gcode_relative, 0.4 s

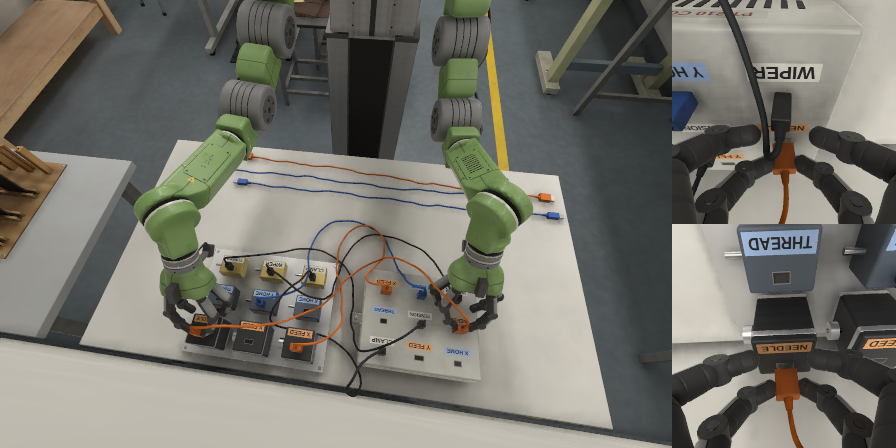R 780 -270 925, 50 2 -86, 1 100 3, 35, tips 18 -26 131, 18 26 131, -18 19 147, -18 -13 145. L 701 250 914, 50 2 -87, 1 100 2, 36, tips 18 26 130, 18 -26 131, -18 -15 146, -18 17 147. Base. Camera 864 36 1580, -46 -9 -89, -14 99 -3

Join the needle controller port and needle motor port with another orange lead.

T1 G91 G1 X0.7 Y0.4 Z-5.0 A0.3 B-0.8 C0.0 S35.8
T2 G91 G1 X0.3 Y0.1 Z-4.4 A0.4 B-1.3 C-0.2 S36.0
